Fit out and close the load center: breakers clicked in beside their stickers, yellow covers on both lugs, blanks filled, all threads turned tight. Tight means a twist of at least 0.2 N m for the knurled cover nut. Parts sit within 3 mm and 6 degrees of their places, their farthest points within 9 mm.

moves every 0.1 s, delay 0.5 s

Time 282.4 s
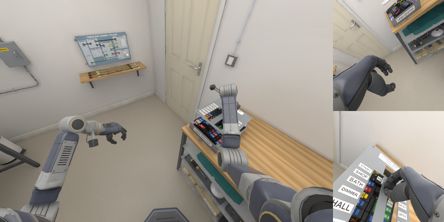C544 R596625375500600500584500555005t515542623i522562627m503562625r490540566l478539559e568614293 L437636330500600500425500433029t515475625i524431626m506431625r490459566l479461559e403621249 E497543

hold
hold
hold
R500504498500502499500
R499512498500504499500
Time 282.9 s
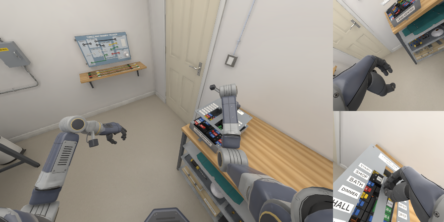C544 R596626375500600500584500555005t515542623i522562627m503562625r490540566l478539559e568614293 L437636330500600500425500433029t515475625i524431626m506431625r490459566l479461559e403621249 E497543

R498519499500506500500
R498521499501507500500
R499519499501506499500
R499514498500504499500
R499508498500502500500
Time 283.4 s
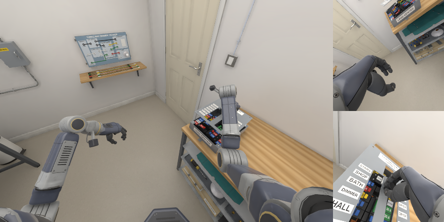C544 R596629375500600500585500552005t515542623i522562627m503562625r490540566l478539559e567615292 L437636330500600500425500433029t515475625i524431626m506431625r490459566l479461559e403621249 E497543

R499503498
R500500499
R499500499501498499500
R499499498501497499500
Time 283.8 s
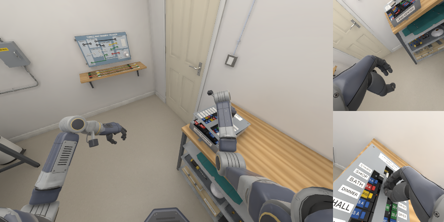C544 R595638375500600500590500545005t515542623i522562627m503562625r490540566l478539559e566618290 L437636330500600500425500433029t515475625i524431626m506431625r490459566l479461559e403621248 E497543

R499499498500497500500
R500498499500497500500
R500497499500497500500
hold
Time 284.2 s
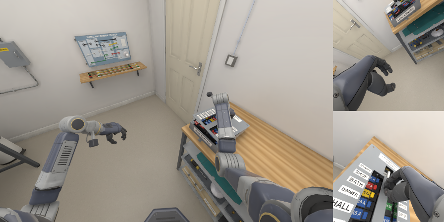C544 R595640375500600500589500545005t515542623i522562627m503562625r490540566l478539559e565618289 L437636330500600500425500433029t515475625i524431626m506431625r490459566l479461559e403621249 E497543

R500497498501501500500
R500497498501502500500
R500497499500502500500
hold
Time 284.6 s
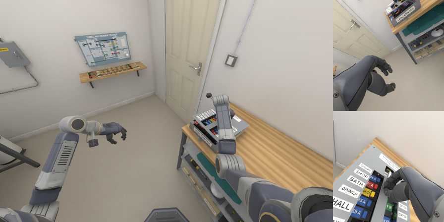C544 R595640375500600500587500549005t515542623i522562627m503562625r490540566l478539559e566619289 L437636330500600500425500433029t515475625i524431626m506431625r490459566l479461559e403621249 E497543

hold
hold
hold
R500497499
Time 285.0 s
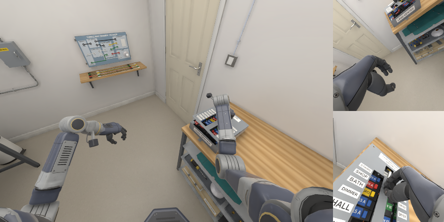C544 R595640375500600500588500547005t515542623i522562627m503562625r490540566l478539559e566619289 L437636330500600500425500433029t515475625i524431626m506431625r490459566l479461559e403621249 E497543

R500499499
R499501499
R499502499
R499501499
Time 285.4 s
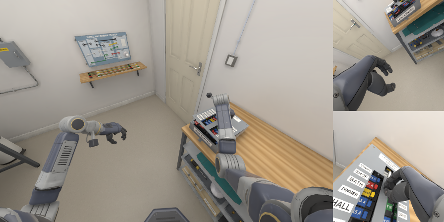C544 R595640375500600500588500547005t515542623i522562627m503562625r490540566l478539559e566619289 L437636330500600500425500433029t515475625i524431626m506431625r490459566l479461559e403621249 E497543

R499501498
R499502498
R500502498
R500502498
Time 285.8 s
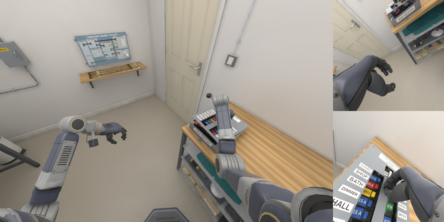C544 R595642375500600500588500547005t515542623i522562627m503562625r490540566l478539559e565619289 L437636330500600500425500433029t515475625i524431626m506431625r490459566l479461559e403621249 E497543

R500502498
R499502499
R498502499
R498503499
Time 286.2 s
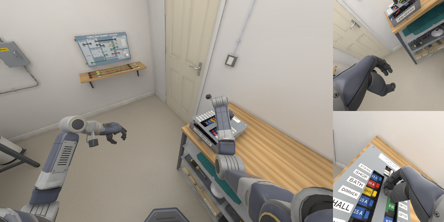C544 R594644375500600500588500547005t515542623i522562627m503562625r490540566l478539559e565620288 L437636330500600500425500433029t515475625i524431626m506431625r490459566l479461559e403621249 E497543

R499503499
R499502499t497497501m502495500
R499503499t496496502m503492501
R499504498t496495502m503489500
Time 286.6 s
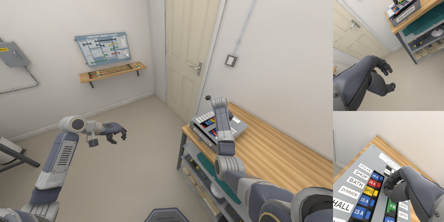C544 R594646375500600500588500547005t515542623i522562627m503562625r490540566l478539559e565620288 L437636330500600500425500433029t515475625i524431626m506431625r490459566l479461559e403621249 E497543

Rm502486498
Rt500506499m500485495
Rt501512496
hold
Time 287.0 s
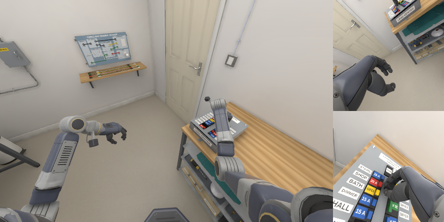C544 R594648375500600500588500547009t513537625i522559627m504562627r490540566l478539559e565621287 L437636330500600500425500433029t515475625i524431626m506431625r490459566l479461559e403621249 E497543

R496501497t500505498i499492497m500490496
R498500497t500501500i500497499m500496499
R499498497t500498501i500501500m500501500
R500498498t500497501i500502500m500502500
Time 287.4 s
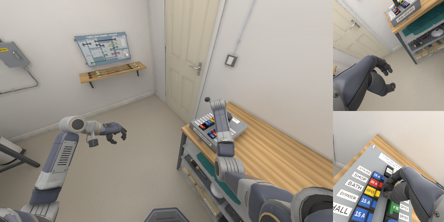C544 R594649375500600500588500547009t512534626i521556626m505560629r490540566l478539559e564621286 L437636330500600500425500433029t515475625i524431626m506431625r490459566l479461559e403621248 E497543

R501497499t500496500i499503500m500503499
Rt500496500i499504500m500504500
Rt501492499i500511499m500509498
R501499498t502489498i501518498m501512497
